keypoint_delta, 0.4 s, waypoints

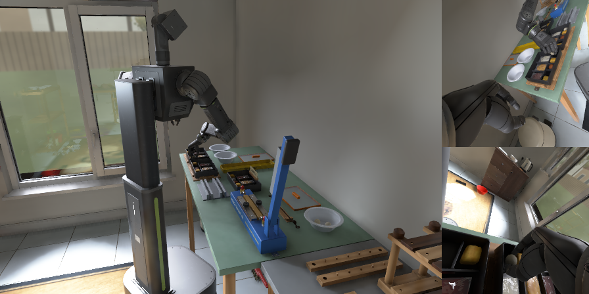R -178 602 1618, 0 100 0, -96 0 27, 9, tips 12 23 104, 13 54 105, 5 37 60, -9 34 53, -18 33 48. L -326 464 1902, 0 100 0, -97 0 26, 5, tips 12 -26 104, 13 -52 106, 5 -36 63, -9 -34 55, -18 -33 50. Base. Camera 652, -1 32 95, 100 2 0

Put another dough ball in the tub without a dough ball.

R500502500496500501505501498t500502500i500498499m500500500r500500501l500500501 L500500500t500500500m500500500r500499500l500500500 B500500500
